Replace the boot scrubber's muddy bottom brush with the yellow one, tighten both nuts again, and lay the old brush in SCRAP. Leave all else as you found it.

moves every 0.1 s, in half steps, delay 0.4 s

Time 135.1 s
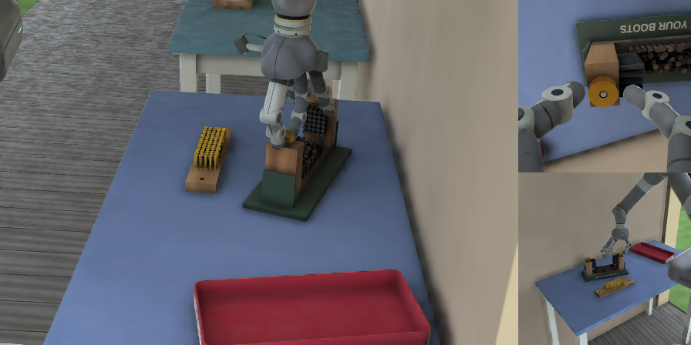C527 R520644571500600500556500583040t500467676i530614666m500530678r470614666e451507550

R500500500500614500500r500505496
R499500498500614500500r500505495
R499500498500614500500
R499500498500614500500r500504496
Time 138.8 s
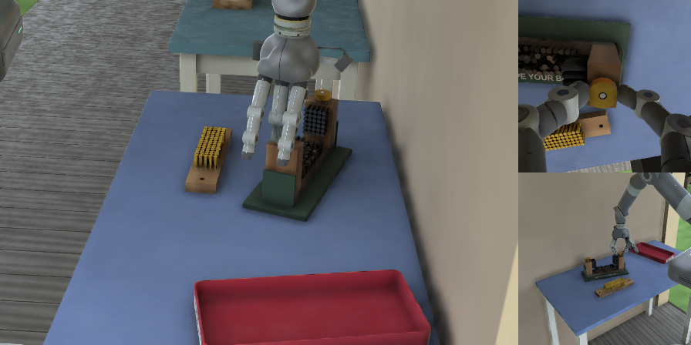C527 R519644570500600499475499403024t500473676i530604672m500521678r470605671e448507582

R500498500500396500500
R499498498500396500500
R499498498500398500500
R499498498501398502500e504502453
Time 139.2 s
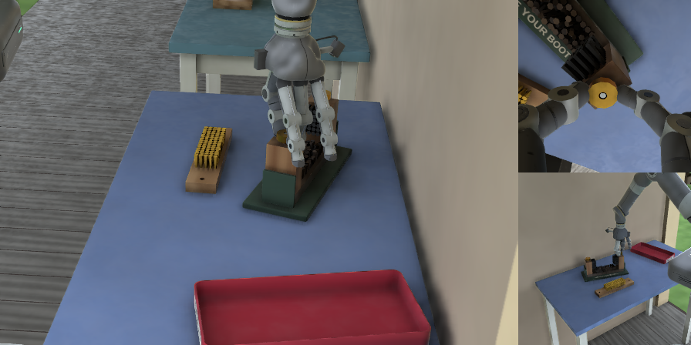C527 R520644570500600500552500415024t500473675i530599675m500521678r470599675e449506572

R500498500501398502500
R499500498500398500500
R498498499500396500500
R499498498500396500500
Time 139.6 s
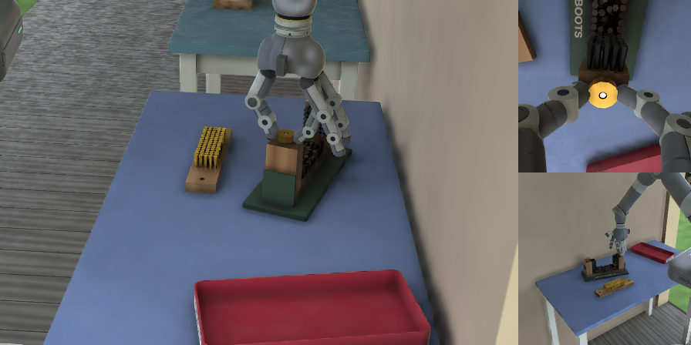C527 R520644570500600500598500479024t500473675i530596676m500521678r470599675e450505564

R499498498501398502500
R499498498501398502500
R499500498500396500500
R498498499500396500500
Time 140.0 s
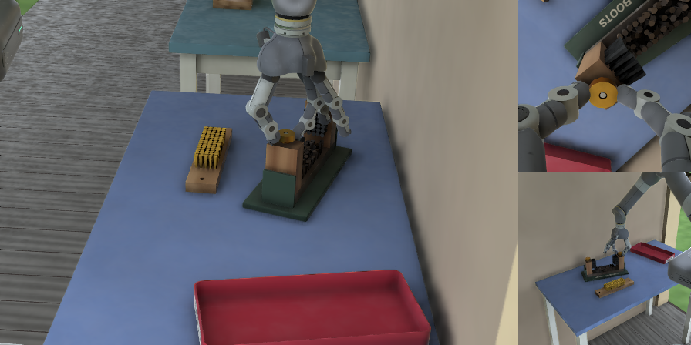C527 R520644571500600500584500555024t500473675i530596676m500521678r470599675e450506555

R499498498500398500500
R499500498500398500500
R499498498500396500500
R499498498500396500500
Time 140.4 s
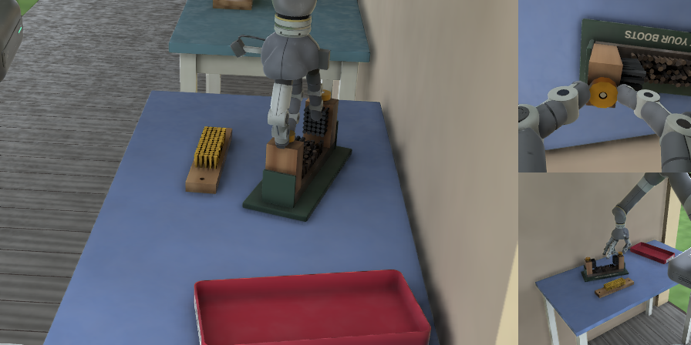C527 R519644571500600500519500598024t500473675i530596676m500521678r470599675e451507547

R499498498500404500500
R499498498500442500500
R500500500500482500500
hold
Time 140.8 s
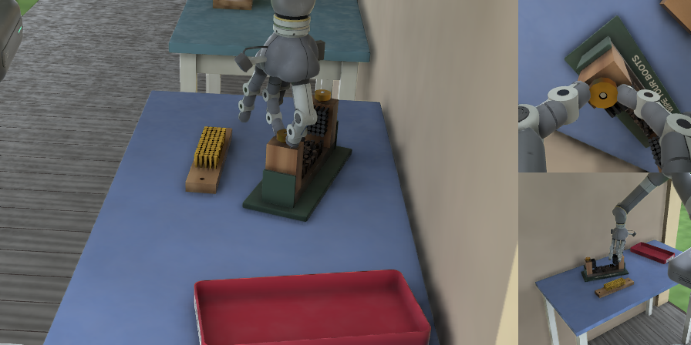C527 R519644570500600500443500582024t500474675i530596676m500521678r470599675e451510540

R500498500
hold
hold
Rt500507498m500489496
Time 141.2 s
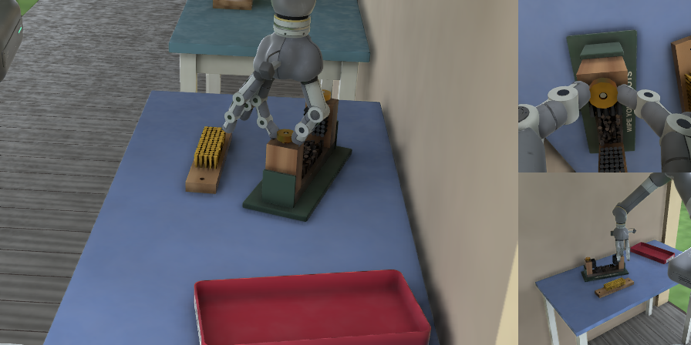C527 R519644570500600500412499548024t500474675i530596676m500521678r470599675e452511536

Rt500501500m500499500
Rt500498500m500501500
R500500500500506500500t500497500m500502500
R500500500500544500500t500496500m500503500
R500500500500584500500t500494500i500508496m500507500r500507496
R501500502500604500500t500496500i500517490m500508500r500514491
R501500502500608500500t500499500i500517490m500505500r500514491
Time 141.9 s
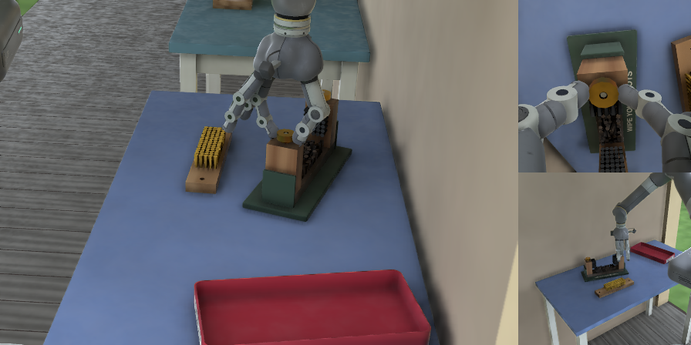C527 R519644570500600500413500549028t500472676i530596676m500523678r470599675e452511536

R502498499498610501500i500516489r500514490
R500500500498610501500i500513490r500513490
R501500502500608500500i500510492m500499500
R500500500500608500500r500506495
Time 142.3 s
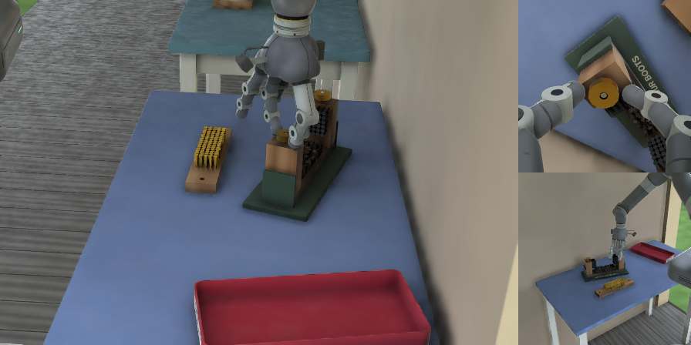C527 R519644570500600501459500591040t500467676i530607670m500530678r470608670e451509540

R501500498500610500500i500503497
R502500499500612500500
R500498500500614500500i500501499e495494530
R499498498500614500500
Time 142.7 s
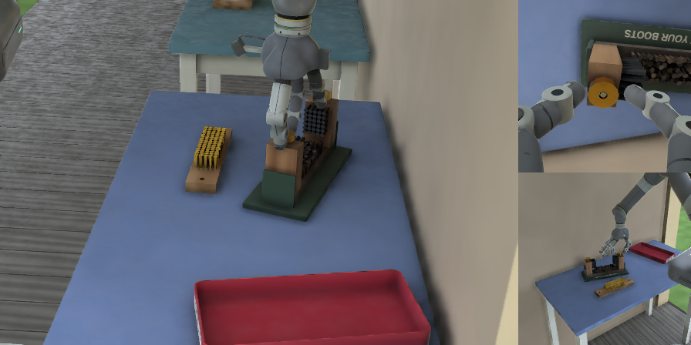C527 R519644571500600500541500591040t500467676i530622659m500531678r470623659e451507549

R499500496500614500500
R500500500500614500500
R498500501500614500500
R499500498500614500500
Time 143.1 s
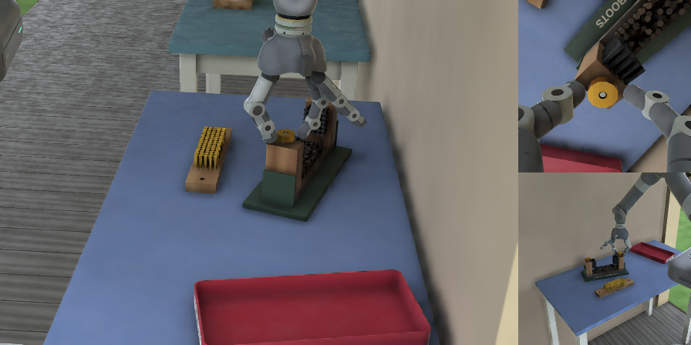C527 R520644570500600500596500527040t500467676i530624657m500531678r470625657e450506557

R499500498500614500500
R498500499500614500500
R498500501498614501500
R498500501498614501500
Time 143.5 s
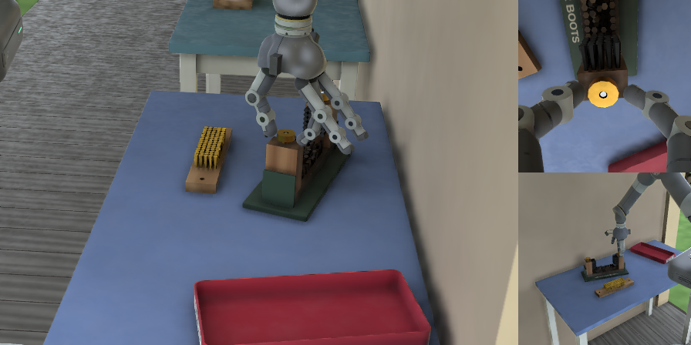C527 R519644570500600500582500443040t500467676i530624657m500531678r470625657e449505565

R498500501500614500500
R498500501500614500500
R498500501500614500500
R501500502498614501500
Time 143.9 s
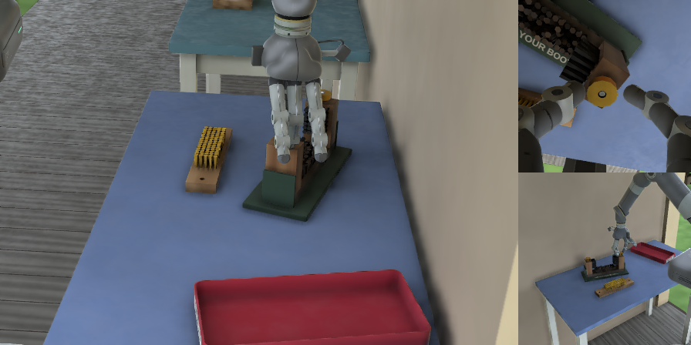C527 R519644570500600500507500400040t500467676i530624657m500531678r470625657e449506575

R501500502498614501500
R500502500500614500500e495518545
R500500500500586500500
R500500500500540500500
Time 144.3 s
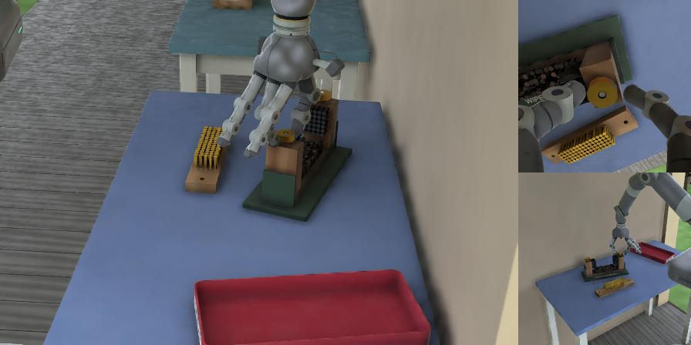C527 R519644570500600501427500431040t500467676i530624657m500531678r470625657e448508586

R500500500
hold
hold
Rt500505500m500494500
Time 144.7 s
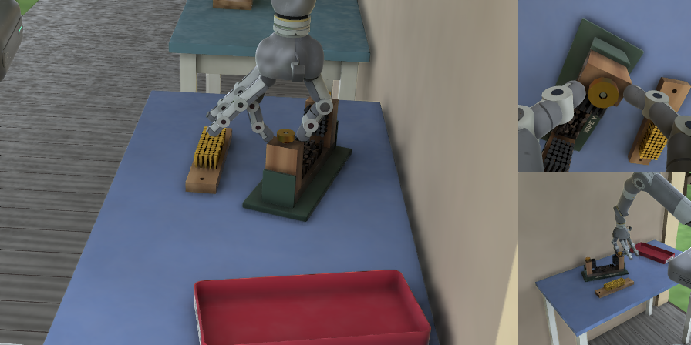C527 R519644570500600500400500497040t500467676i530624657m500531678r470625657e447512596

R498500501
Rt500505500m500494500
Rt500499500m500494500
Rt500503499i500499501m500495498r500499500
